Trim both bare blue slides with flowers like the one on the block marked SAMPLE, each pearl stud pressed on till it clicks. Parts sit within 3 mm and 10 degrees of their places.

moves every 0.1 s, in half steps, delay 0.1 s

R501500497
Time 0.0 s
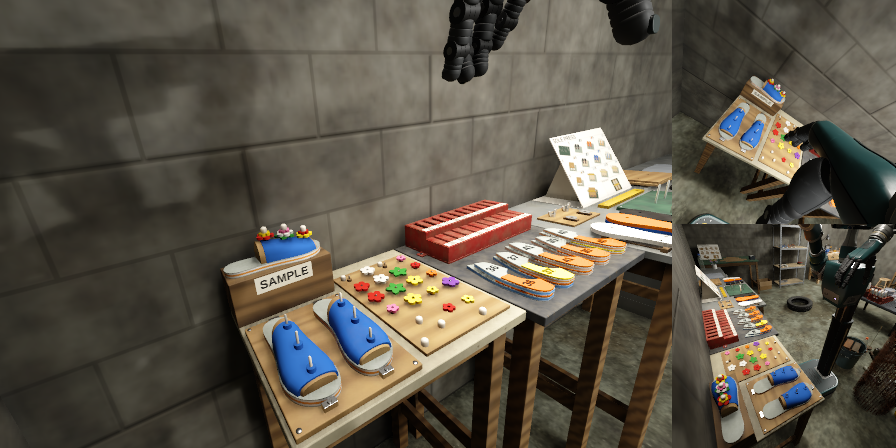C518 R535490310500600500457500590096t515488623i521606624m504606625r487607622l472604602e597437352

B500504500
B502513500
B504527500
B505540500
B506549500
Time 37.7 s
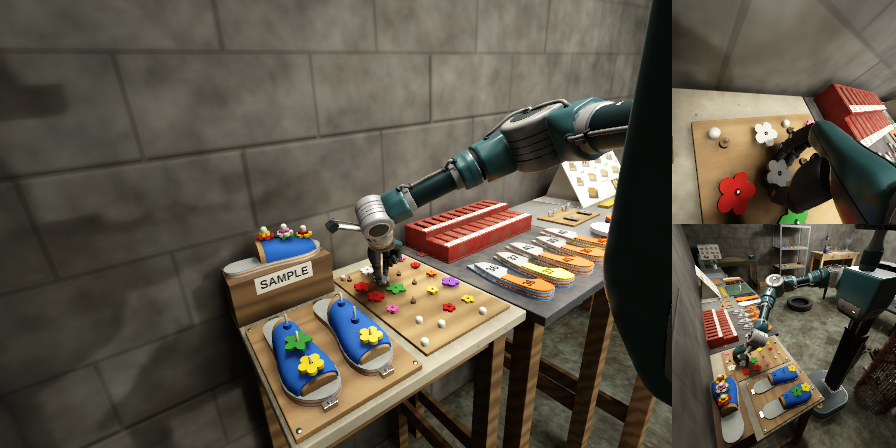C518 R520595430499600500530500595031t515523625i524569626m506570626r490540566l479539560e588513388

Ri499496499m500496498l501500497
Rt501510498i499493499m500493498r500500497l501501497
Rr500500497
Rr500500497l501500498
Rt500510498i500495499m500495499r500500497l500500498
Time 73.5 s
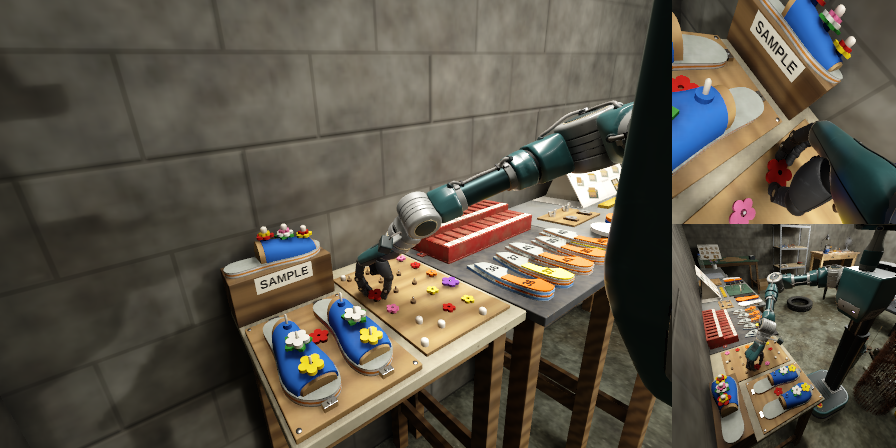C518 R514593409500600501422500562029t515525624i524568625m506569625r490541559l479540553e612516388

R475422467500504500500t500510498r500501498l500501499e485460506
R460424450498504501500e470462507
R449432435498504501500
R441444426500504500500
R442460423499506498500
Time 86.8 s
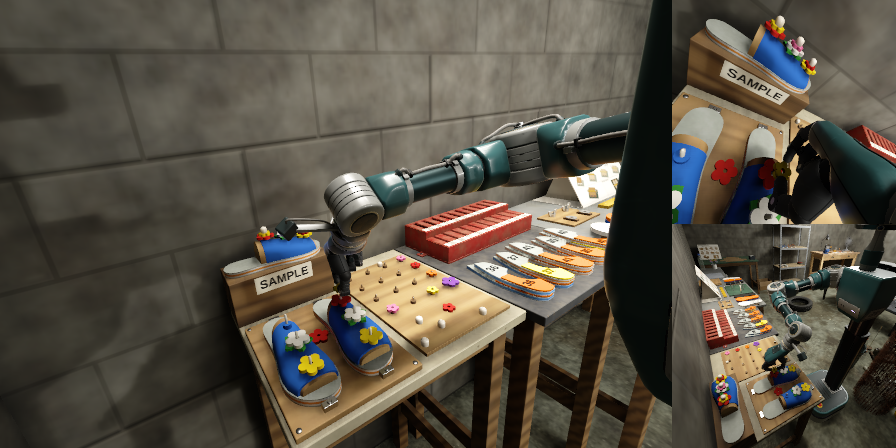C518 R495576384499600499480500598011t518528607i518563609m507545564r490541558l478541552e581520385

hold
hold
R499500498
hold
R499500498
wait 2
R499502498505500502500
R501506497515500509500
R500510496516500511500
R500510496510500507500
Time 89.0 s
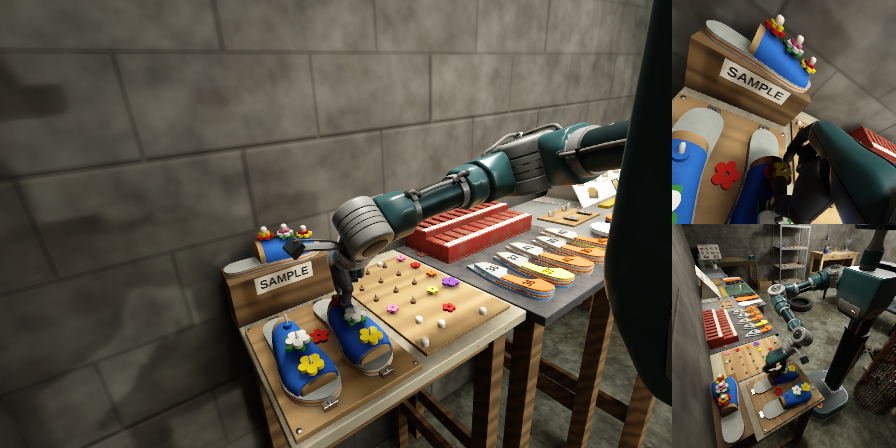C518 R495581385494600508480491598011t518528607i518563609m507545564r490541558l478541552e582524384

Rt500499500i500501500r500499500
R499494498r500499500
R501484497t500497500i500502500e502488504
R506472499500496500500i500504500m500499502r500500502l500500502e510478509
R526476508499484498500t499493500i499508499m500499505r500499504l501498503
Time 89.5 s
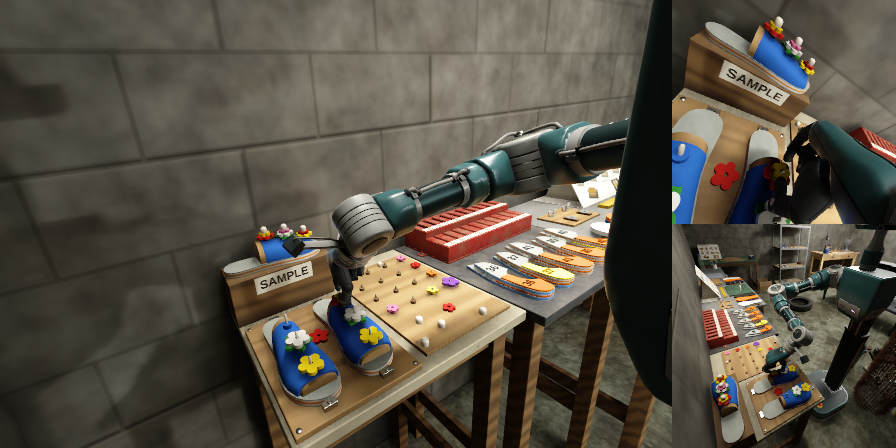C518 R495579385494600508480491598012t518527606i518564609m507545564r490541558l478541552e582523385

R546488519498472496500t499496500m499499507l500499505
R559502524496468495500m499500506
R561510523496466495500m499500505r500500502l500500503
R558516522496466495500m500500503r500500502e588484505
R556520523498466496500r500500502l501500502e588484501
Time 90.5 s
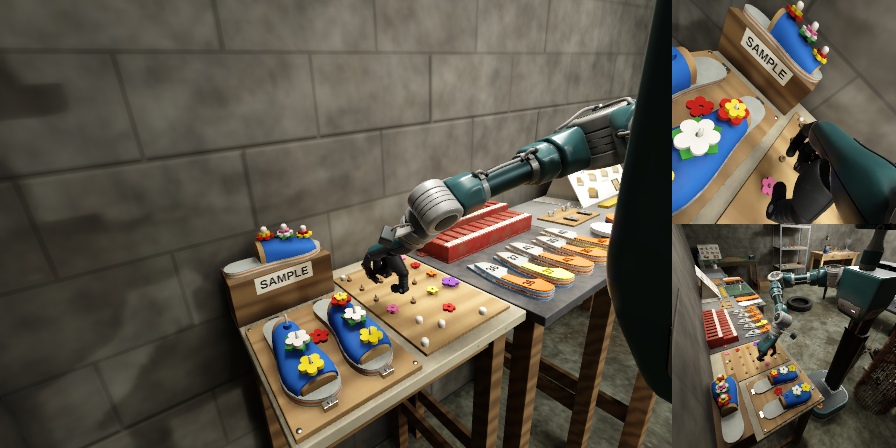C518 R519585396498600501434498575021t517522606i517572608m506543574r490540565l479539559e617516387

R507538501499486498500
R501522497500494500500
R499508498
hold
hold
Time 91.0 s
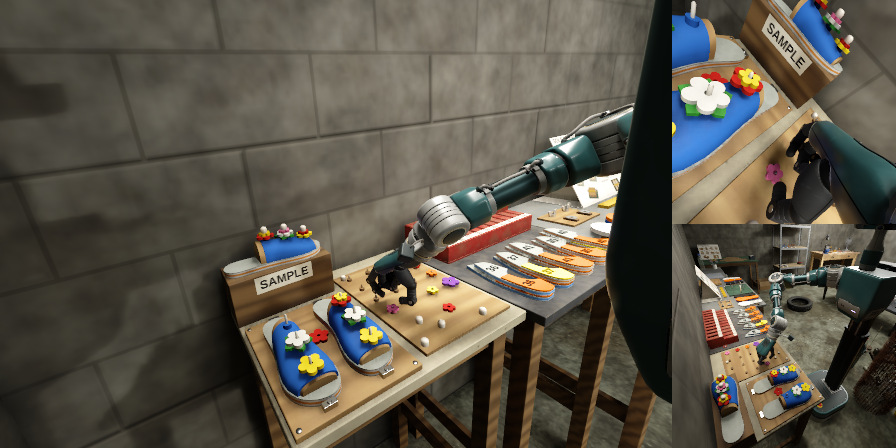C518 R522593397499600500425500566021t517522606i517572608m506543574r490540566l479539559e620518386

R499508498
R499516498
R498522496
R498522496e494506501
R498516496
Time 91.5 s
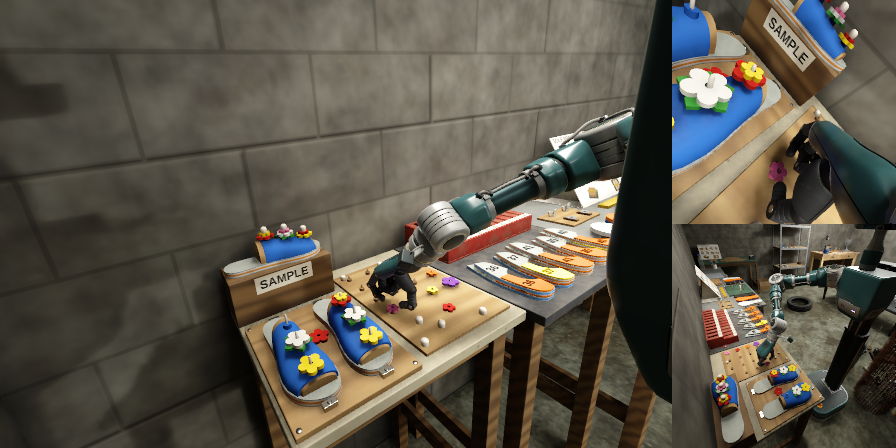C518 R522596397499600500425500566021t517522606i517572608m506543574r490540566l479539559e620520386

R499508498
hold
hold
Rt500503500i500497500
Rt501508500i501492500
Rt501512500i502488500
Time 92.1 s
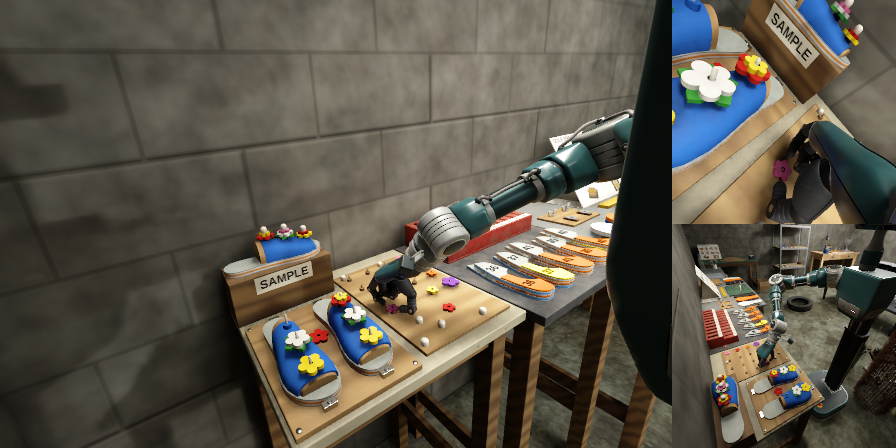C518 R522598397499600500425499566019t517523606i517571608m506543574r490540566l479539559e619521386

Ri501488500
Rt500505500i500498500
Rt499497498i500498498
Rt500499497i501497497m500500497r500500497l500500497
hold
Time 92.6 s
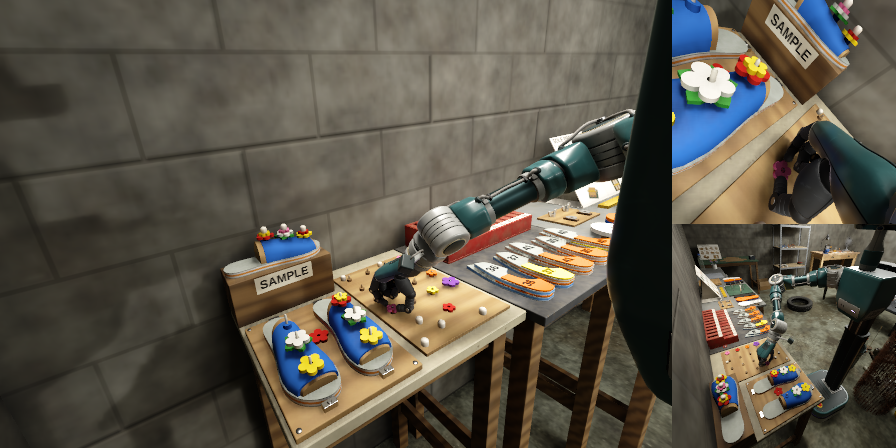C518 R522598397499600500425499566011t517528607i518564608m506543574r490540566l479539559e619521386

Rt501502499i501495499m500500497r500500497
Rm500500497r500500497l501500498
Rm500500497r500500497l501501498
R498496496t499502499m500500497l500501498
R498480496500498500500m500500497r500501497l500500498
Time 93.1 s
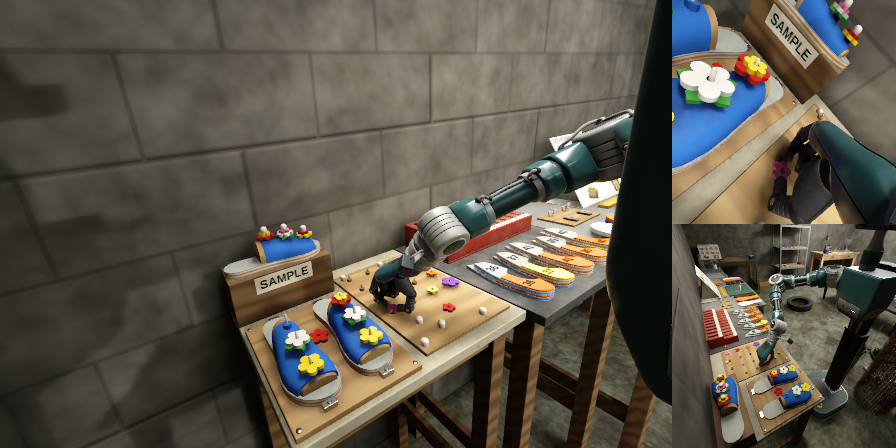C518 R522598397499600500425499567010t518528606i518563608m506543568r490540561l479540555e619521386

R496460495500494500500m500500497l500500498
R483438486500488500500
R466428473500480500500
R446430456500474500500m500501499r499501499l500501499
R431440443499472498500e445462513
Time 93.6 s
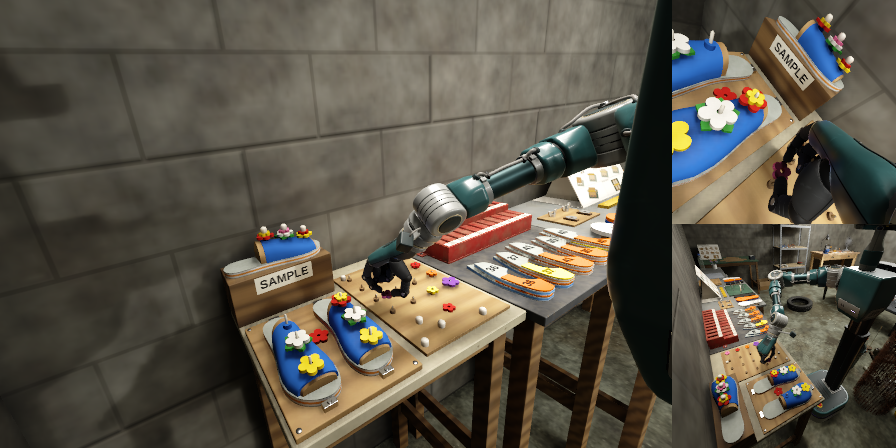C518 R517585393499600500419499558010t517528607i518563608m506544565r490541558l479540553e619515387

R421452434499470498500e429470512
R415460432500470500500e423476508
R415470431500470500500e418486503
R412476430500472500500e417486500
R411484428500472500500e410490494
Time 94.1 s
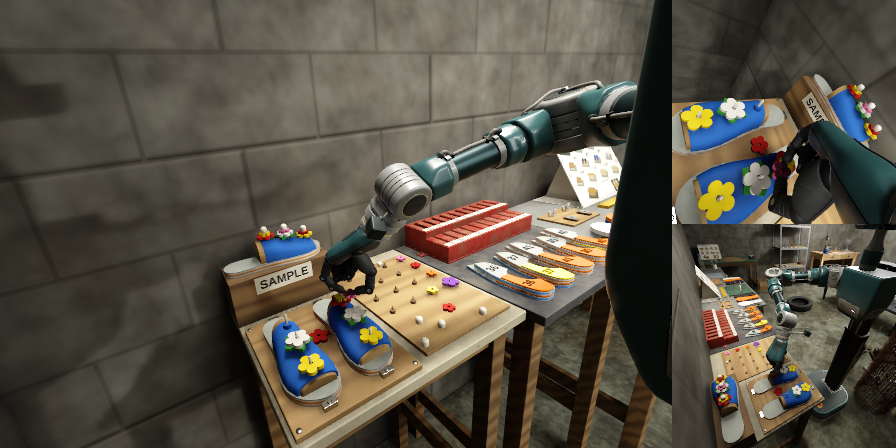C518 R497575377500600500406500535011t517528607i518563608m506544564r490541557l478541552e601508390

R412488430500472500500
R421496434500474500500
R431502443499476503500
R454516461499484503500
R475524478500492500500
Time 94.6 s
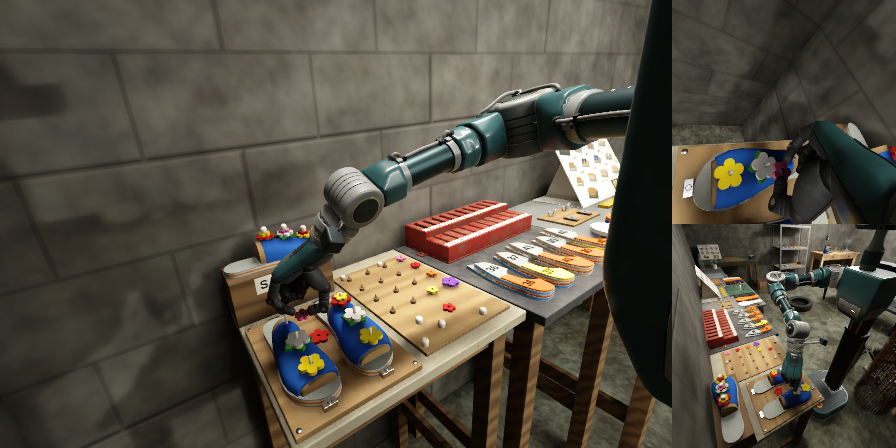C518 R477574361500600499401500513011t517528607i518563608m506544564r490541557l478541552e579507387

R491518491500496500500
R498508496
hold
hold
hold
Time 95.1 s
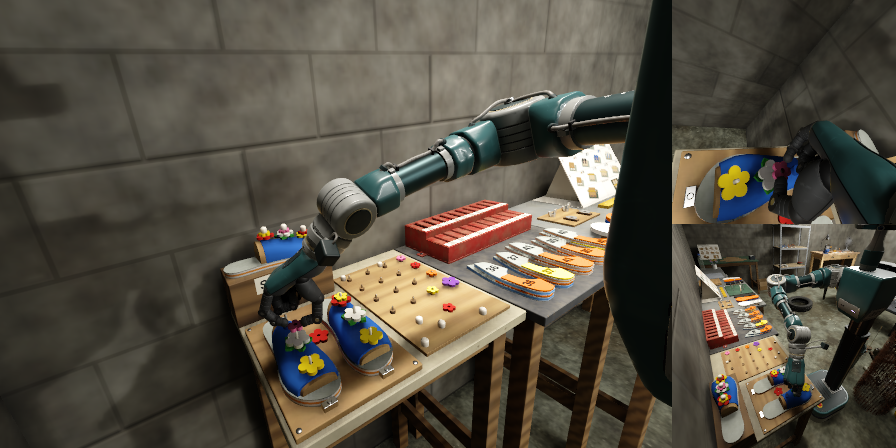C518 R476577360500600499401500510011t517528607i518563608m506544564r490541557l478541552e576510385

R499504498
R499508498
R498512496e495502498
R498512496
R498512496
R501512497
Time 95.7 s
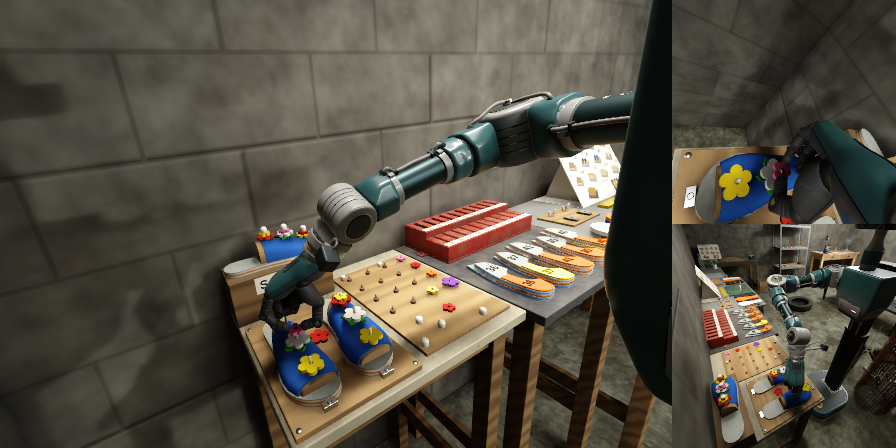C518 R475579360500600499401500510011t517528607i518563608m506544564r490541557l478541552e576510385

R501512497
R501512497
hold
R499504498
hold
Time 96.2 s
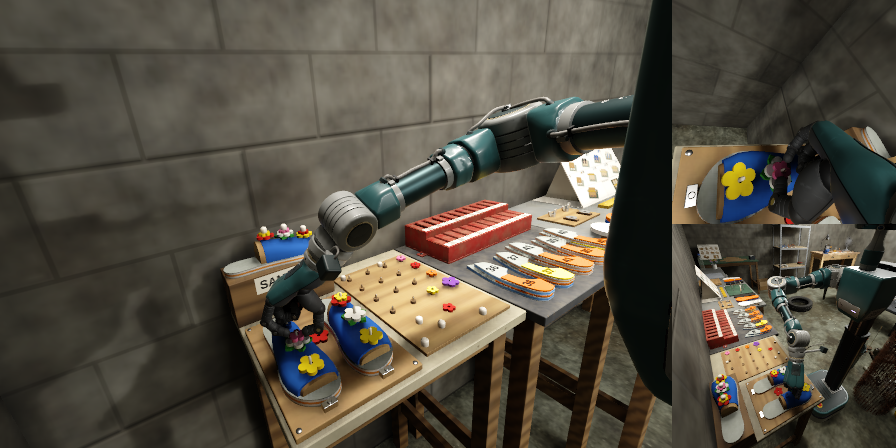C518 R475582360500600499401500510011t517528607i518563608m506544564r490541557l478541552e576512385

hold
Rt500501499i501495497r500501500
R501498497i500498499
Rt500499500i500501500r500499500
R499496498r500499500
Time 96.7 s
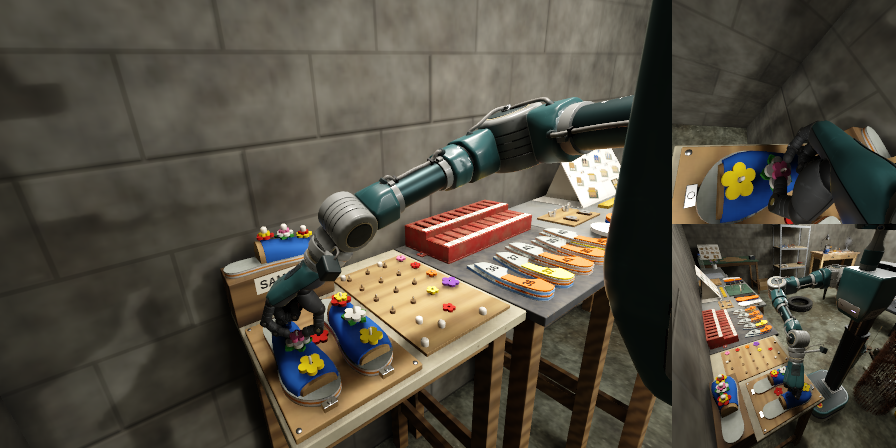C518 R475582360500600499401500510011t517528607i518563608m506544564r490542557l478541552e576512385

R499494498t500498500i500502500
R503482501t499496500i499506500m500499503r500500502l500499502
R511470506500502500500t500499500i500504500m500499506r500498503l500499504
R536470523500506500500t499496500i499506500m500500506r500499506l500499503
R564480542500510500500m500500506e570480519
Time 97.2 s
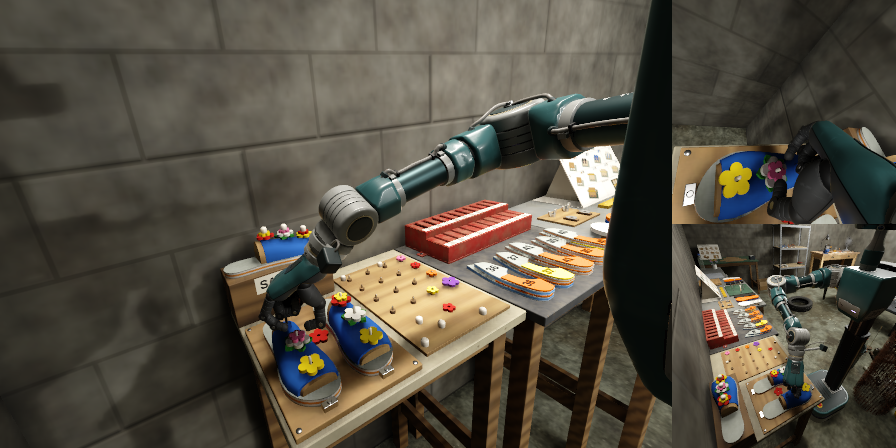C518 R476579361500600499401500511016t517524607i517568608m506543567r490541559l478540554e577510386

R584490557500512500500m500500504l500500502e590486520
R590496561500512500500t500499500m500500503r500500502e592488514
R591502563500510500500r500500502e598492509
R591506563502510499500l501500502e597494503
R591508563502512499500e595494497
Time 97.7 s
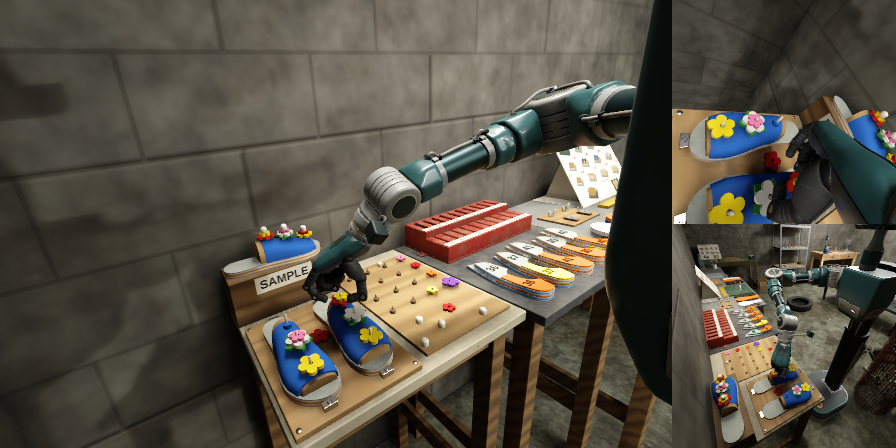C518 R496576375499600499402499520021t516522607i517572608m506544574r490540565l478540557e599507390

R591510563500512500500e593492492
R591512563499512498500r500500501
R592514564499512498500l500499501
R591516563500512500500
R591520563502512499500
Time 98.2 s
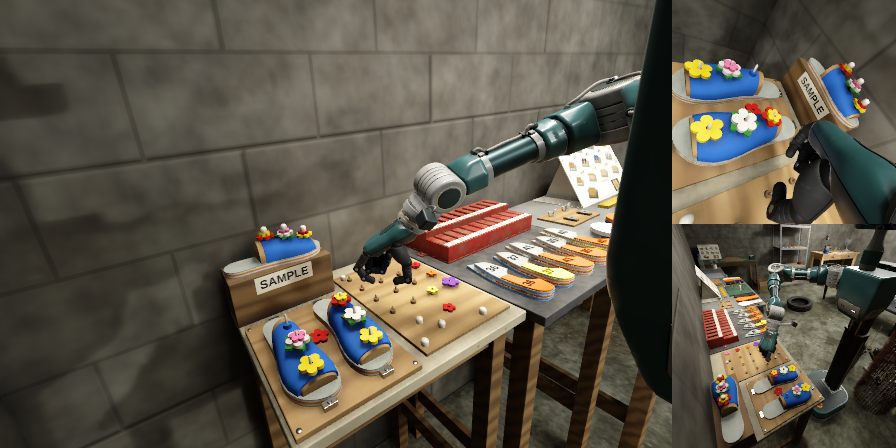C518 R520579391499600499405500530021t517522607i517572608m506544574r490540566l479540559e622506387

R590524561502512499500e566500475
R588528560500512500500e561496475
R578532553500512500500
R565538543499510498500
R542540525499506498500
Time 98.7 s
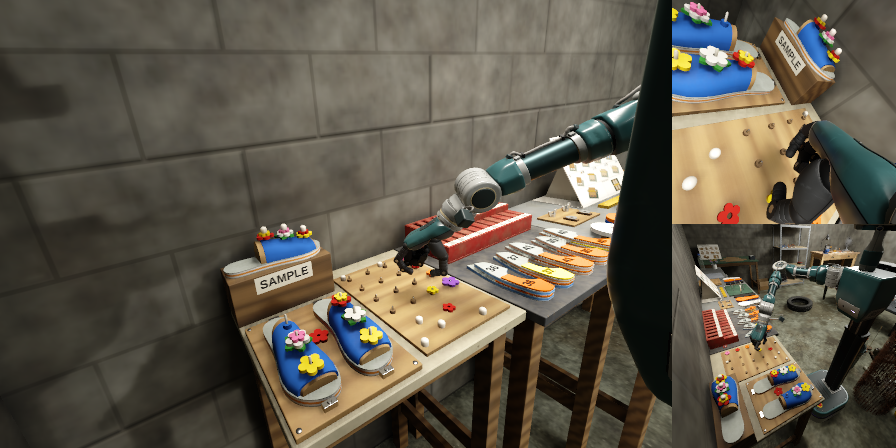C518 R542586408499600500408499540021t517522607i517572608m506544574r490540566l478539559e640506381

R519538513502504499500
R504524500
R499508498
hold
hold
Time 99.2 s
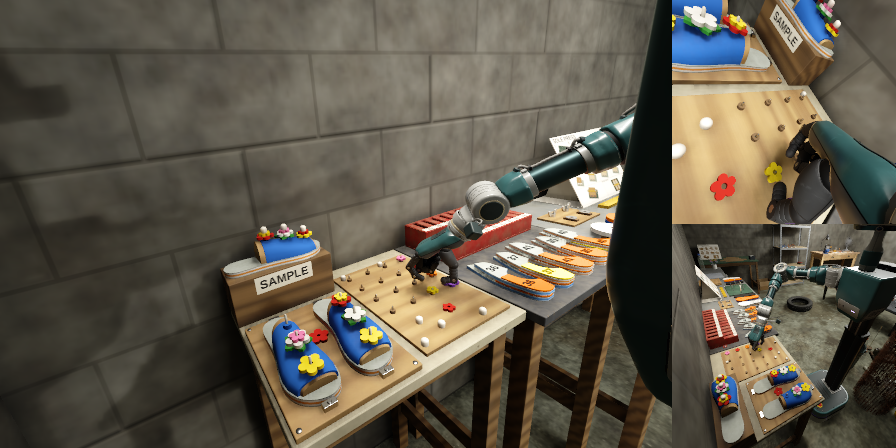C518 R548593412499600500410499543021t517522607i517572608m506544574r490540566l478539559e641509380

hold
hold
R498498495
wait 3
R499508498
R499518498
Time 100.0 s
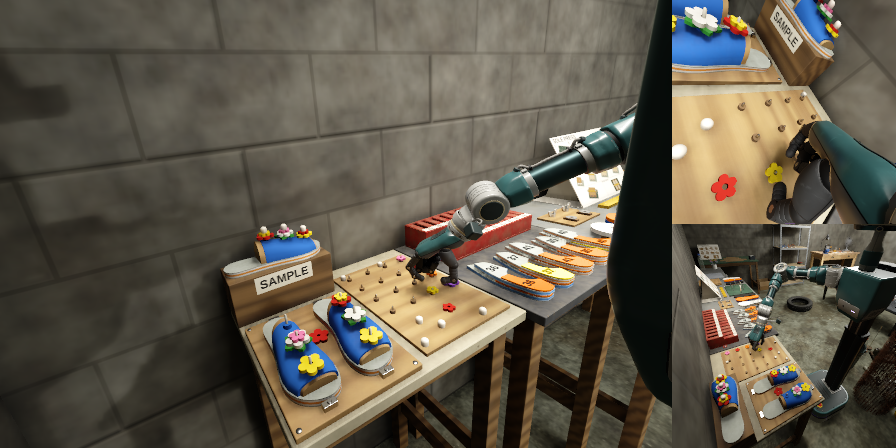C518 R548593411500600500410499543021t517522607i517572608m506544574r490540566l478539559e641509380

R499524498
R497522499
R499516498
R498508496
hold
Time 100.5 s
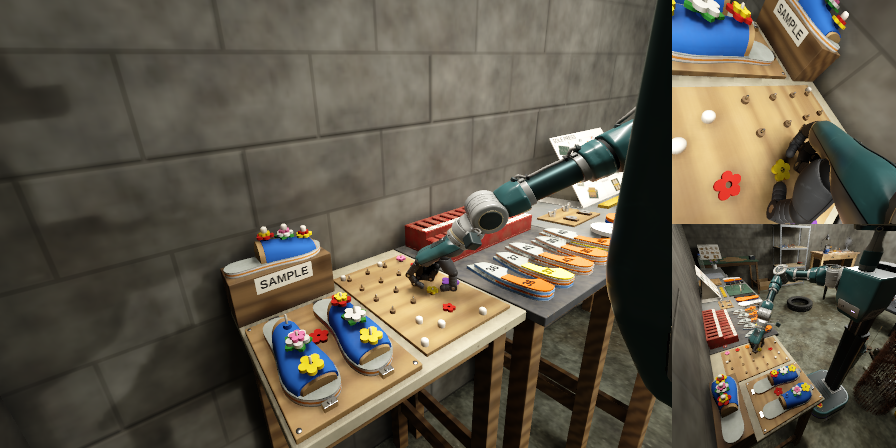C518 R548598412500600500410500543021t517522607i517572608m506544574r490540566l478539559e640512380

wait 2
Rt501506500i501494500
Rt501511500i501488500
Rt501511500i502488500
Rt500508500i500494500
Rt500497499i501498498
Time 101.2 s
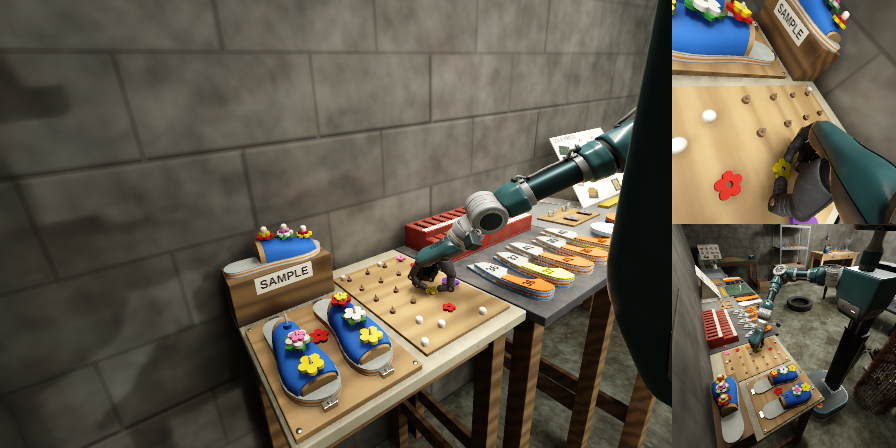C518 R548598412499600500410499543011t517528607i517564609m506544574r490540566l478539559e640512380

R499502498t500498497i501496496m500500498r500501498l501500498
Rt500499497i501495496m500500497r500500497
Rt500503499i500496499m500500497l501500497
Rt500504499m500500497r500500497
Rt500503499m500500497r500500497l501500497
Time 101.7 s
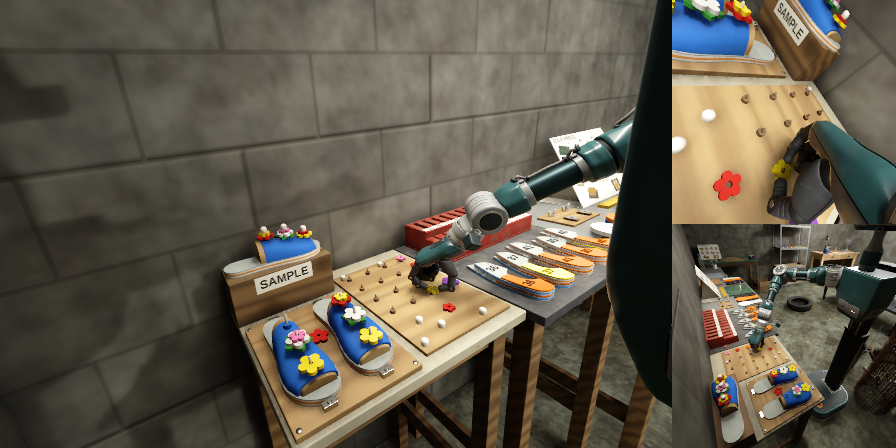C518 R547598412499600500410500543012t518526606i518562607m506544571r490540564l479539557e640512380

Ri501495498m500500497r500500497
R498488496m500500497r500500497l500500498
R496470495
R483448490500504500500m500500497r500501498l500501499e501476502
R462436478500506500500
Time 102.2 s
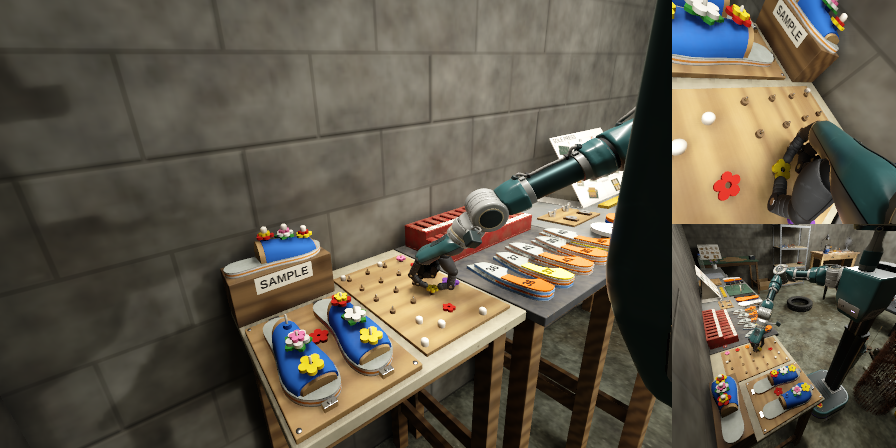C518 R547596412500600500410500543011t518528606i518563608m506544567r490540560l479539554e641511380

R436436465500508500500
R416446454500510500500m500501499r500501499l500501499
R406456450500510500500
R400464446500510500500e419498529
R400470446500510500500r499501499
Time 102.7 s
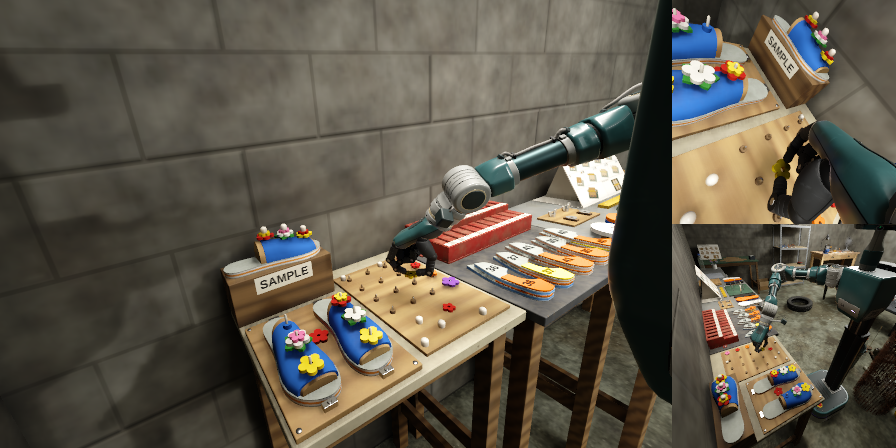C518 R531582403499600500413499550011t518528606i518563608m506545564r490541558l479541553e632508384

R399472444500510500500
R399476444500510500500
R399478444500510500500e394502512
R397482445500510500500e389500505
R396484443502510499500e390502498
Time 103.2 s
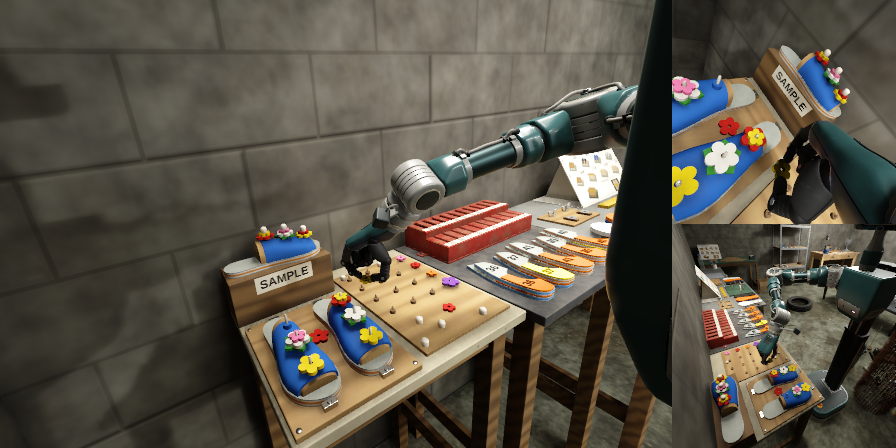C518 R506575390500600499418500558011t518528606i518563608m506545564r490542558l478541552e607509389

R396488443502510499500e386506489
R398490442500510500500e389508481
R402492447501510502500e395510474
R410496450501508502500e401510469
R430506461500506500500e422510471
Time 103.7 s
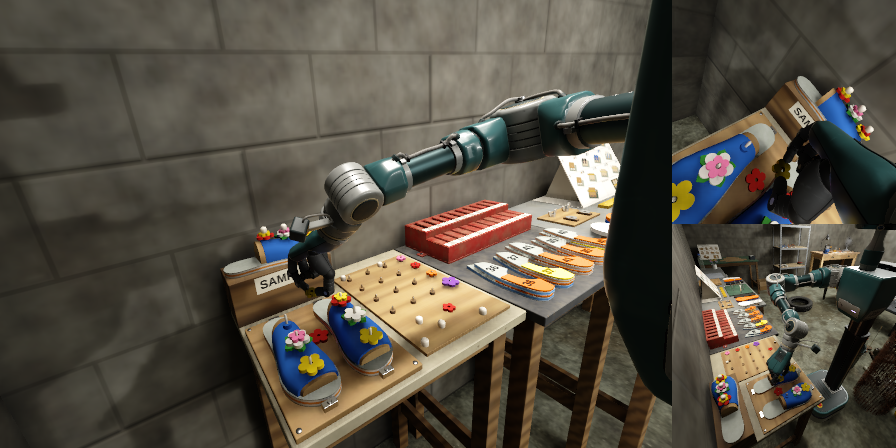C518 R480572376500600499424500565011t518528606i518563608m506545564r490542558l478541552e578510386

R458518475500504500500
R482522488
hold
hold
hold
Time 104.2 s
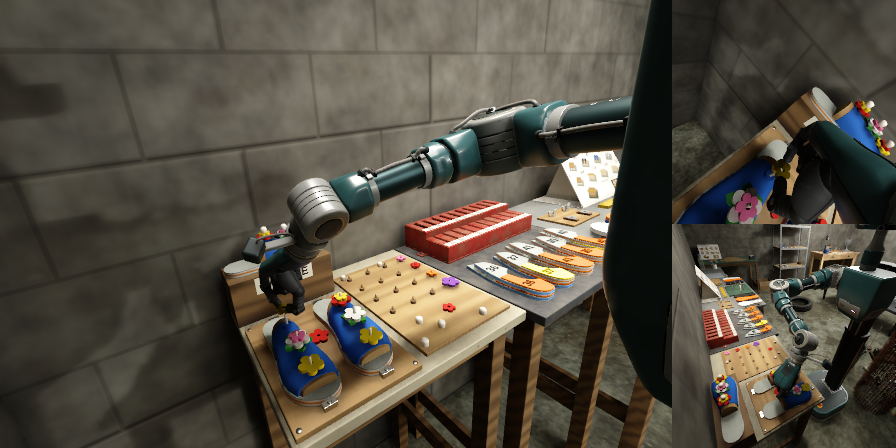C518 R470575370500600499426501567011t518528606i518563608m506545564r490542558l478541552e567513382

hold
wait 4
R501502497
R501508497
R501512497
R499512498t498501499
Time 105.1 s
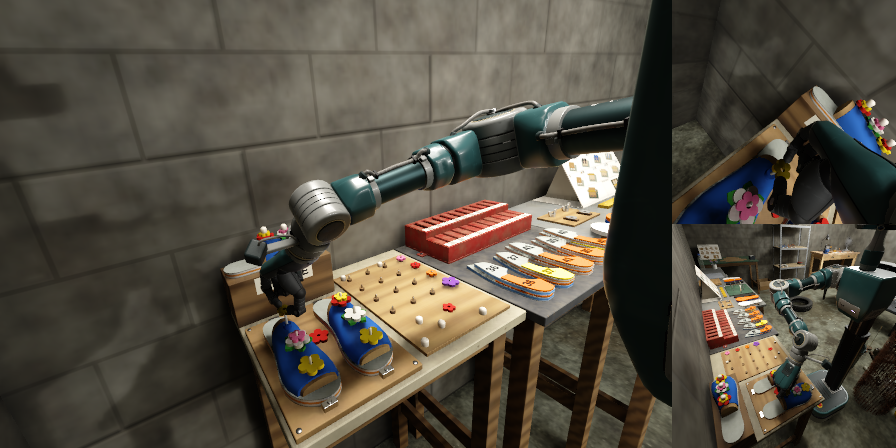C518 R470577370500600499426500567011t518528606i518563608m506545564r490542558l478541552e567513382

R499510498
R501510497
R501512497
R501512497
R501512497
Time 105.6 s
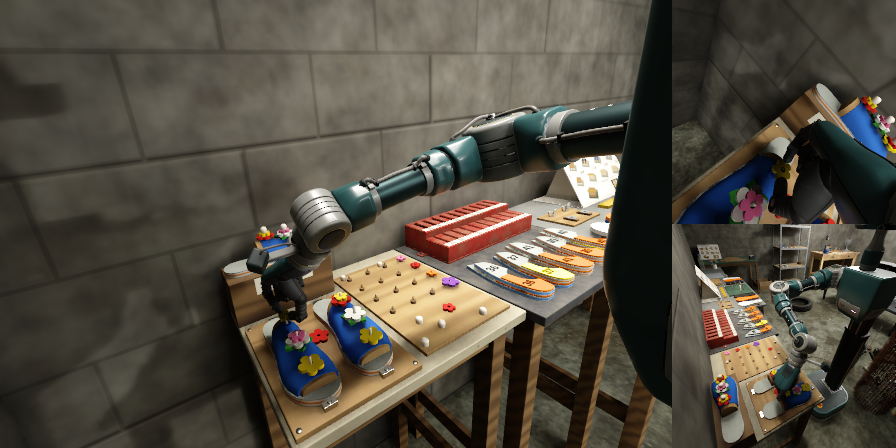C518 R470579370500600499426500567011t517527607i518563608m506545564r490542558l478541552e567515381

R501508497
hold
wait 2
Rt500501500i501497499
R499498498t500501500i500499500
Rt500499500i500501500
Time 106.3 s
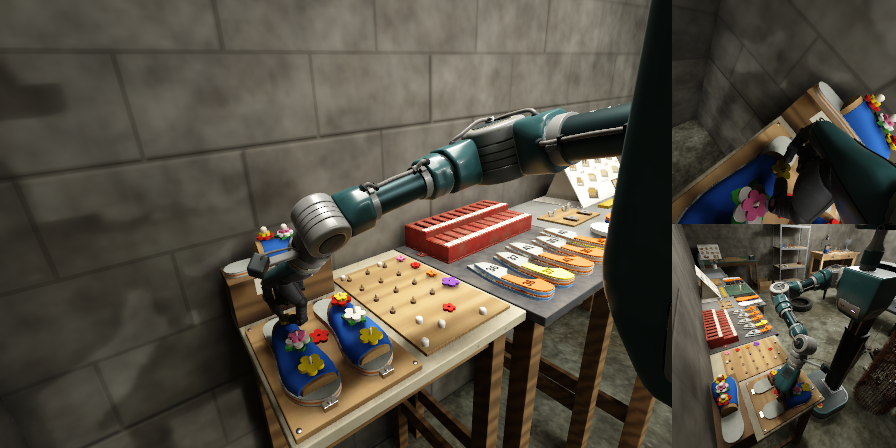C518 R470581370500600499426500567011t517527607i518563608m506545564r490542558l478541552e567516381

R500494500t500498500i500502500
R503482503t500496501i500503500
R511474510500502500500t499498500i499504500m500499503r500500502l500500502
R530478533500504500500t499494499i498508499m500500506r500499504l500500503e531480517
R547488558500506500500t500497499i499506499m500500506l500499503e549484522
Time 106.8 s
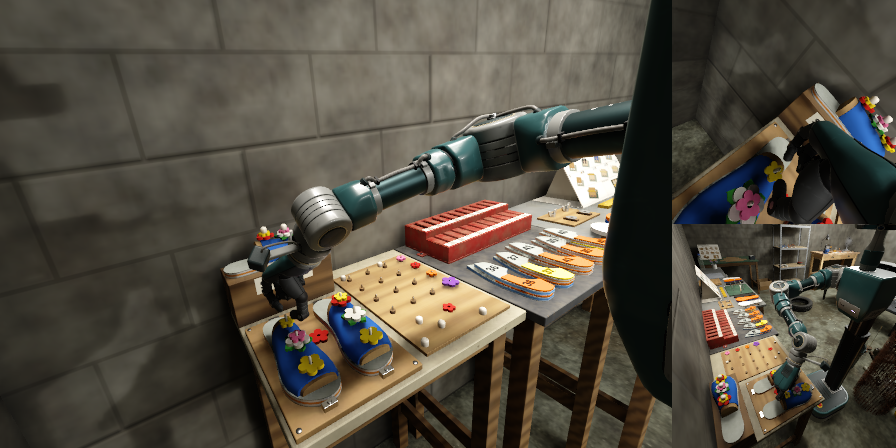C518 R471578371500600499426500567016t517524607i518566609m506545565r490542558l478541553e568515382

R563494577500508500500m500500506l500500503e570488526
R569498583500508500500m500499504r500500502l500500502e576492523
R570500585500508500500t500501500m500499503r500500502e574492520
R568502586500508500500l500500502
R568502586502508499500m500500501r500500502
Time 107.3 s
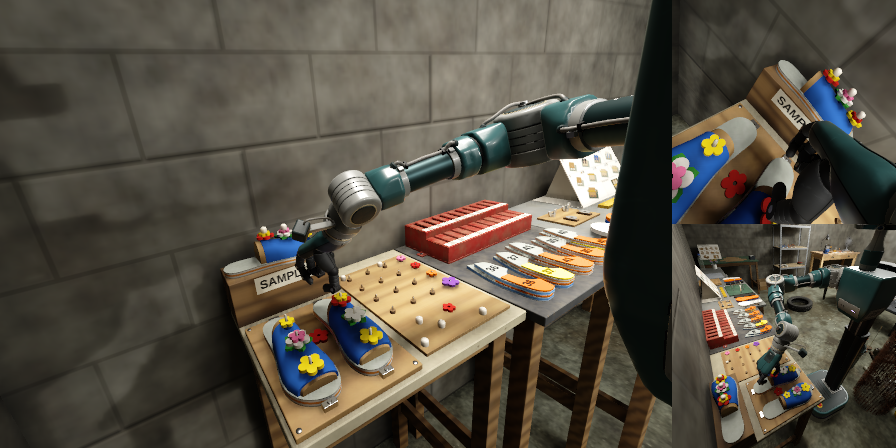C518 R486577390499600499430500572021t517521606i517572608m506543573r490541563l478541557e585511388

R568504586502508499500r500500502
R570506585500508500500l501499501e563494505
R570508585500508500500r500500501
R568506586502508499500
R568510584500508500500
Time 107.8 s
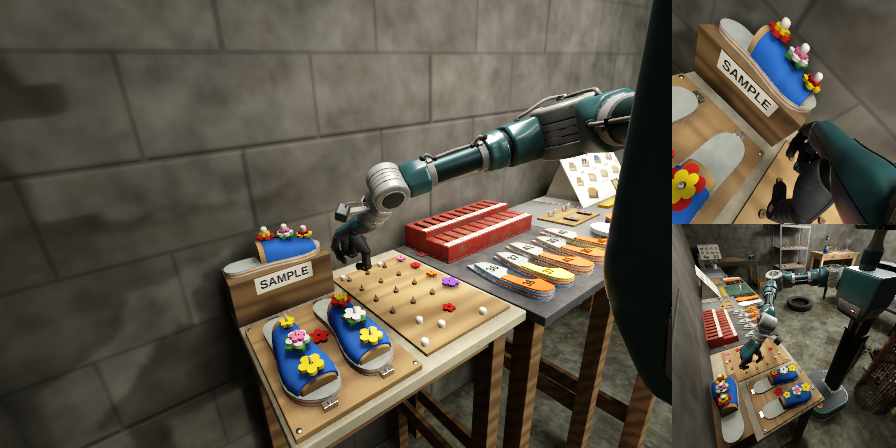C518 R504578413499600500436500576020t517522606i517572608m506543574r490541565l478540559e602510389

R568510586500510500500
R570512585500510500500e536498497
R569512583502508499500
R568514584502508499500
R569520583502508499500
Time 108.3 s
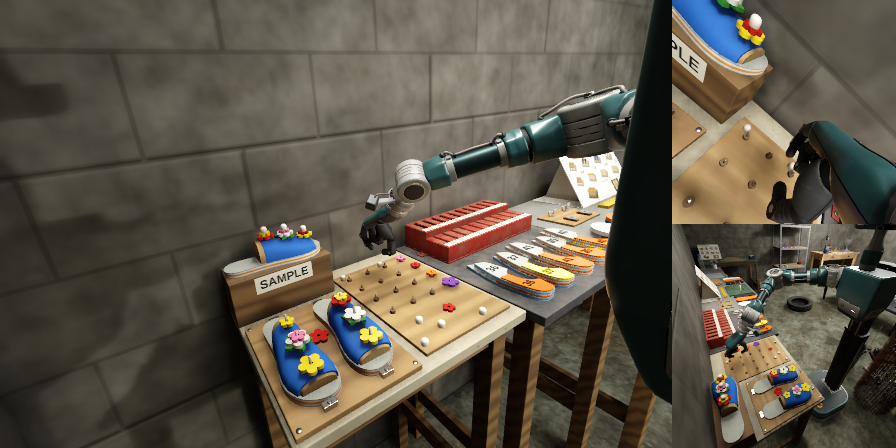C518 R521581435499600499442500581020t517522606i517572608m506543574r490541565l478540559e612511389

R567524582500508500500
R561528574502508499500
R548532560502506499500e491516500
R531536535502504499500
R514534516
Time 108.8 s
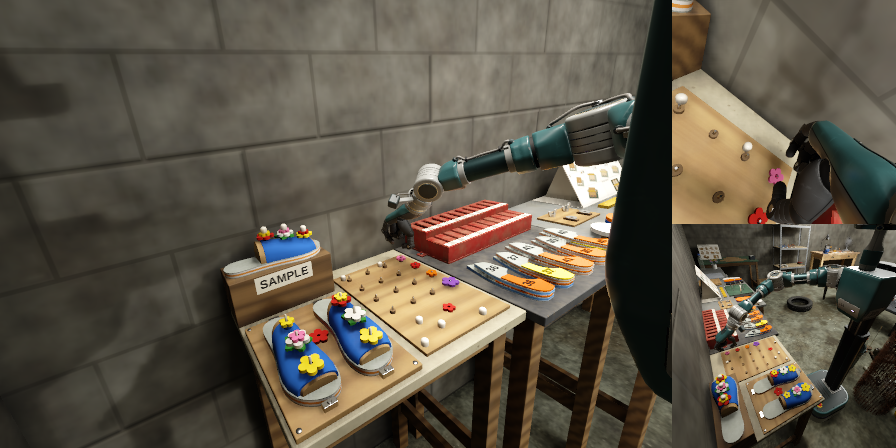C518 R537588455500600499447500585020t517522606i517572608m506543574r490541565l478540559e615515388

R503522503
hold
R498498496
R500498496500502500500
hold
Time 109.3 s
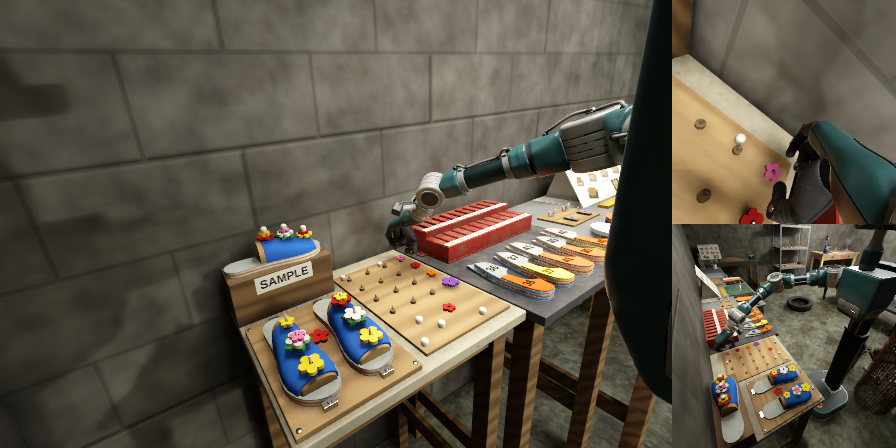C518 R539593458500600500448500585020t517522606i517572608m506543574r490541565l478540559e614517388

hold
R498498496
hold
R498498495
R496498495
hold
R498496496
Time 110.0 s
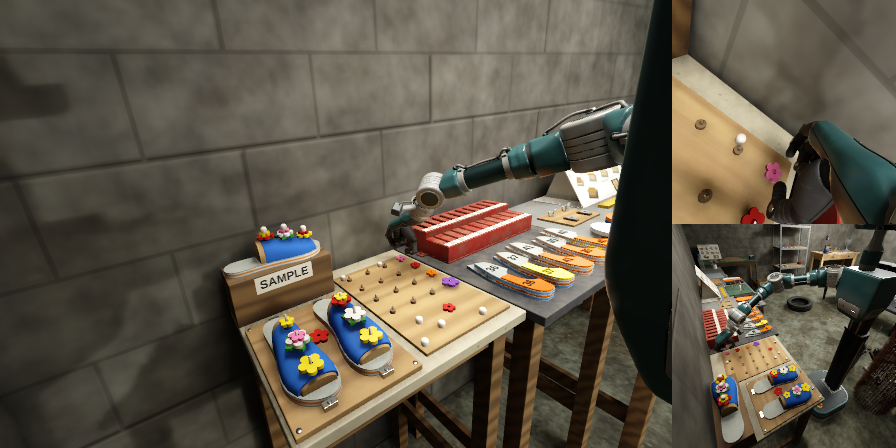C518 R539593458500600500449500586020t517522606i517572608m506543574r490541565l478540559e614517388

hold
hold
R498508496
R498518496
R498526496
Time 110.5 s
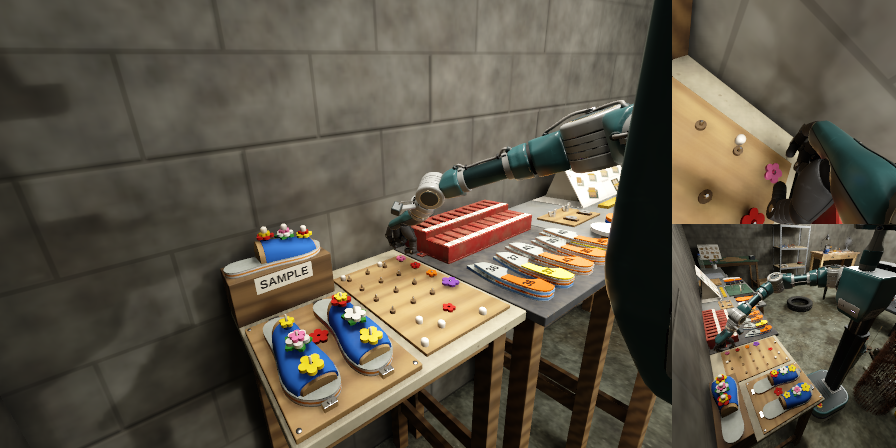C518 R539592458500600500449500586020t517522606i517572608m506543574r490541565l478540559e613517388

R499522498
R498516496
R498508496
hold
hold
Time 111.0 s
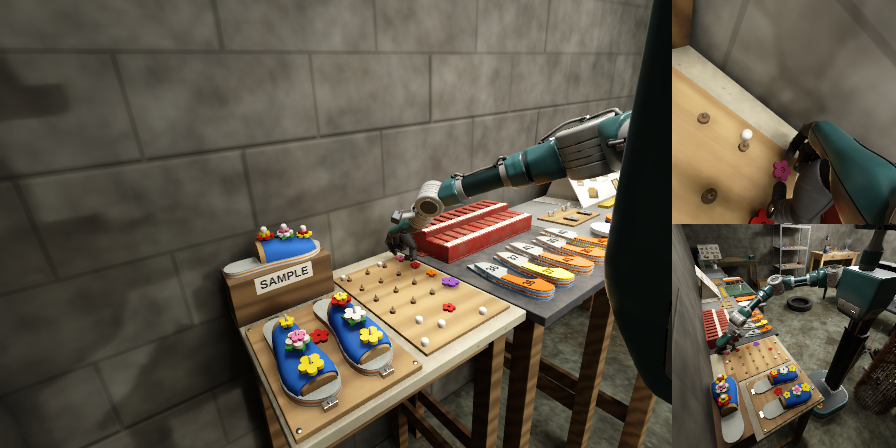C518 R538598458500600500448500586020t517522606i517572608m506543574r490541565l478540559e612520387

Rt500503500i500497500
Rt501508500i501492500
Rt501512500i502488500
Ri501488500
Rt500504500i500499500
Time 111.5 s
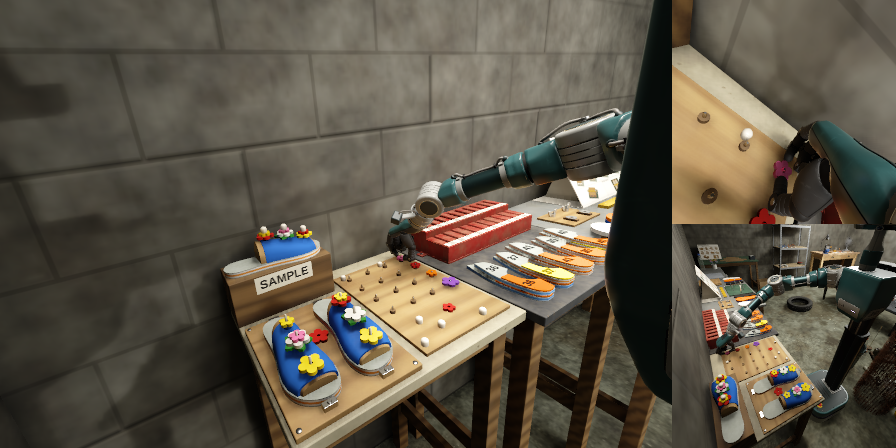C518 R538598458500600500449500586011t517528607i518565608m506543574r490541565l478540559e612520387

Rt499497498i500498498m500500499
R501502497t500499497i501497497m500500497r500500497l500500497
Rl501500497
Rt501503499i501495498m500500497
Rm500500497r500500497l501501498
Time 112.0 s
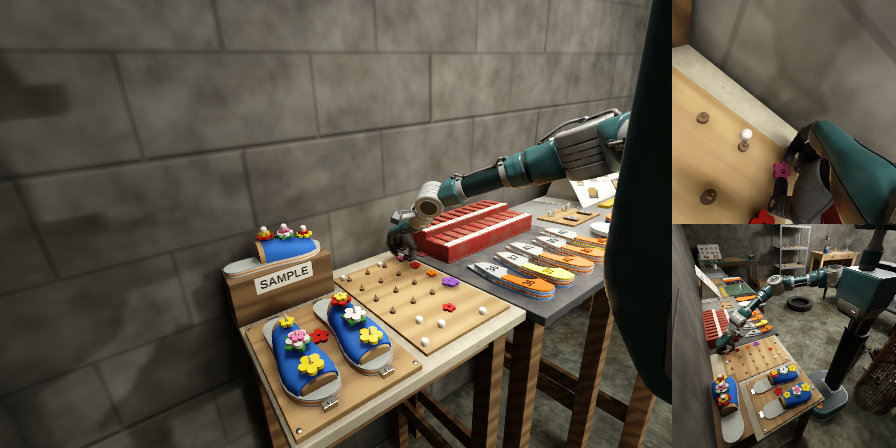C518 R538598458500600500448500586011t517527606i518563607m506544571r490541563l479540557e612520387

Rt500503499m500500497l500500498
R500496496m500500497r500500497l500500498
R500480496500498500500m500500497r500501497l500500498
R496462491500494500500m500500497l500501498
R489444474501488502500
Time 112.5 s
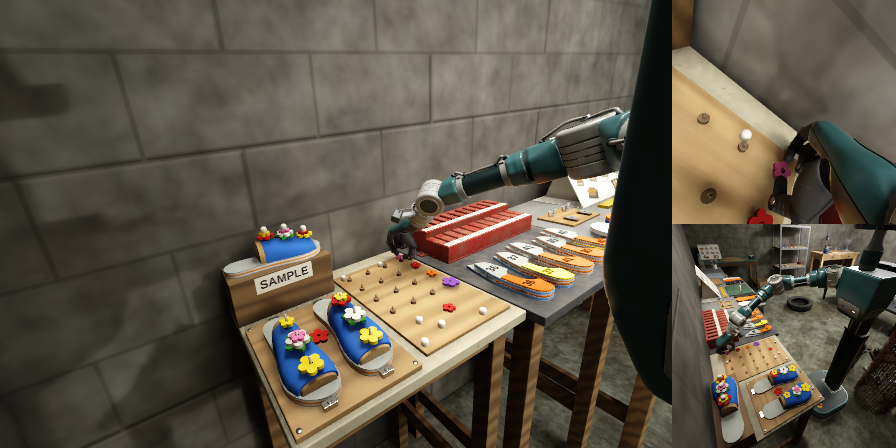C518 R539596458500600500448500585010t518528606i518564608m506544567r490541559l478540554e612520387

R478440451500480500500e527466501
R468446429500476500500e525466502
R459454413500472500500
R458464405500470500500
R455466404500470500500
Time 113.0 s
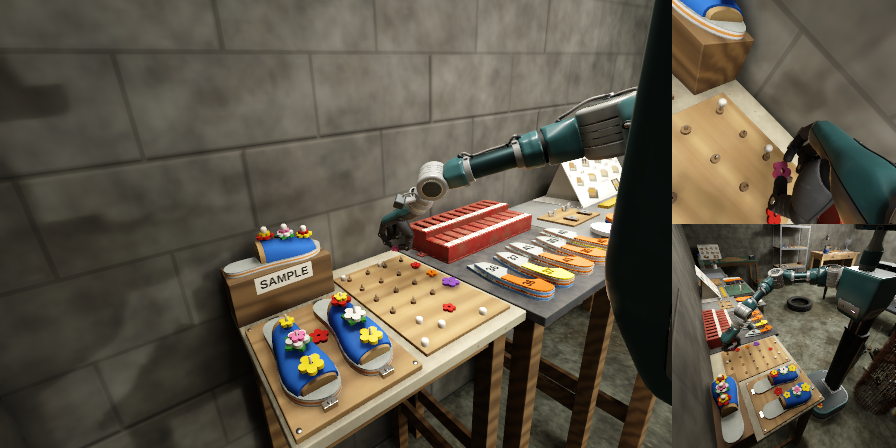C518 R533584445499600500434499575010t518528606i518564608m506544565r490541558l478541553e619512387

R455474402500470500500
R454478400497470499500e496490502
R454480400497470499500e495484502
R454480400500472500500
R455486398500472500500
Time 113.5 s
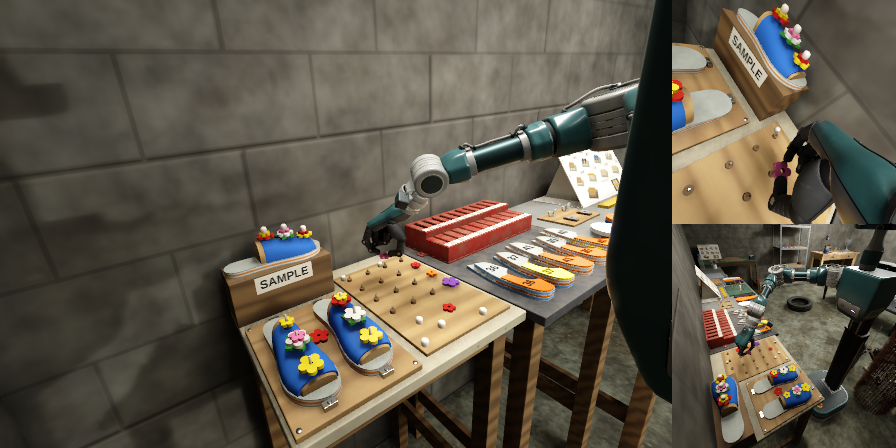C518 R521577418500600500415500553010t518528606i518564608m506544565r490541558l478541553e621508387

R455486398498470501500
R454488400498470501500
R454490400500470500500
R453492398500470500500e461494506
R456494399500472500500
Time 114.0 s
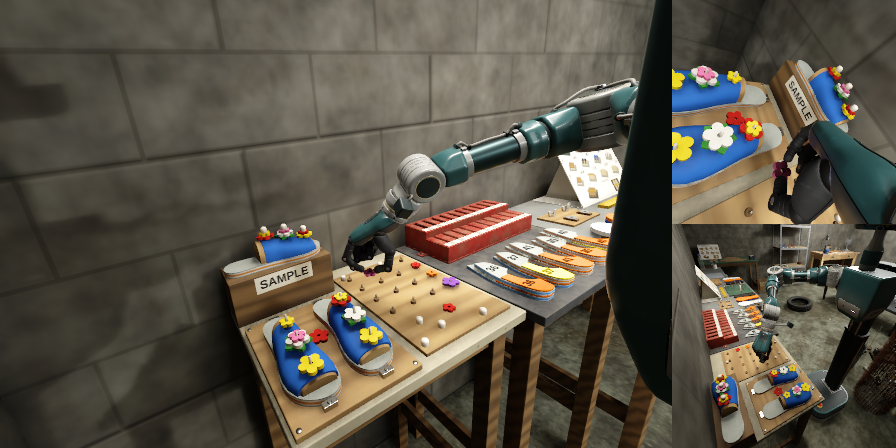C518 R509574393499600500405499530010t518528606i518564608m506544565r490541558l478541553e615508388

R460496409500474500500
R465502421499478498500
R477514447499484498500
R487522471498492501500
R495518489
